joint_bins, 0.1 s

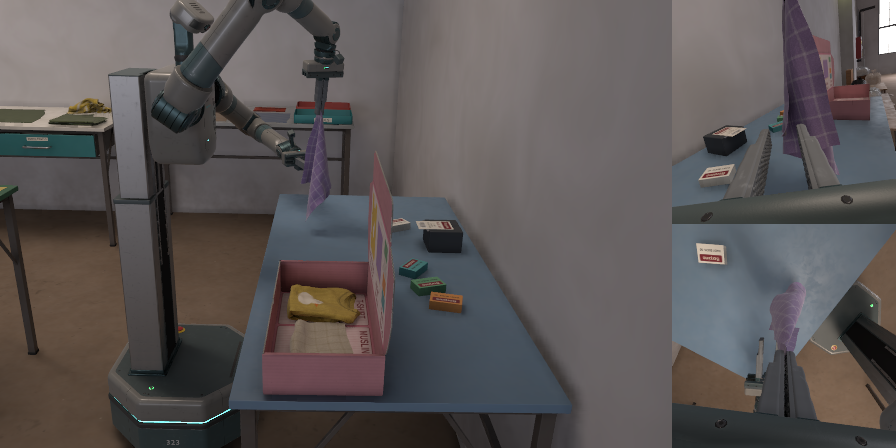R joints 145 10 -128 102 -27 60 121, 490 22 419, -8 15 -99, -90 -43 0, 2. L joints 22 64 -56 131 34 4 -163, 481 114 197, 48 -88 -4, -88 -48 0, 34. Torso joints 739. Base. Camera 531 -1984 752, 1 94 -34, 100 0 3

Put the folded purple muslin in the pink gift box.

128 128 128 128 128 128 128 0 129 123 128 127 127 125 129 68 128 128 128 128
